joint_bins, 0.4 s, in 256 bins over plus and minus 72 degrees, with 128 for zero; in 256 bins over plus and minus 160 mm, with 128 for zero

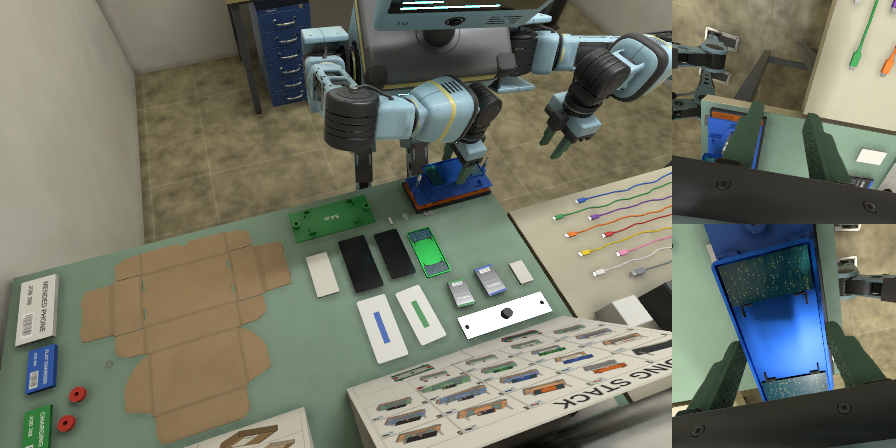R joints 143 3 -97 117 -72 75 11, 305 52 93, 0 0 -100, -99 -16 0, 71. L joints 143 65 -85 136 -65 100 -9, 338 262 171, 0 0 -100, 99 14 0, 36. Torso joints 364. Base. Camera 901 -342 867, -52 7 -85, 14 99 0

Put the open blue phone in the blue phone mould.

125 127 124 129 123 125 130 150 128 128 128 128 128 128 128 84 128 128 128 128
